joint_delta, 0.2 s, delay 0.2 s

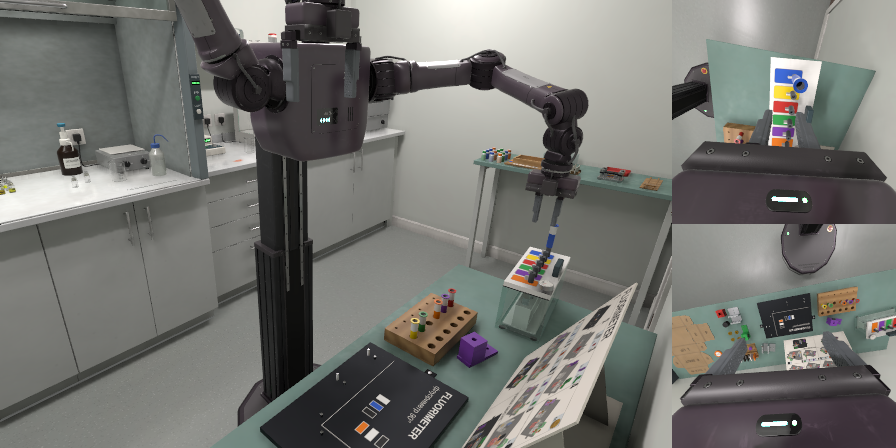R joints -4 147 32 108 -84 60 132, 391 -265 587, 0 0 -100, 0 100 0, 110. L joints 102 48 -116 76 -75 11 37, 554 355 258, 0 2 -100, 99 17 0, 33. Torso joints 927. Base. Camera 904 -712 639, -68 63 -38, 68 74 2

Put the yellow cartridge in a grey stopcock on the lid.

R500498500502501498502500 L455452532601526452643500 T501 B500500500
